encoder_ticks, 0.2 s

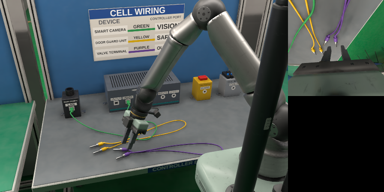R joints -32 38 17 117 40 20 -103, 324 411 863, -14 40 -91, -94 -34 -1, 32. Torso joints 540. Base. Camera -516 529 1558, 85 -19 -49, -23 -97 -1
1686,2481,2236,3379,2505,2272,873,32,540,0,0,2048

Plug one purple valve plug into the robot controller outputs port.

1690,2484,2242,3384,2508,2265,868,32,540,0,0,2048
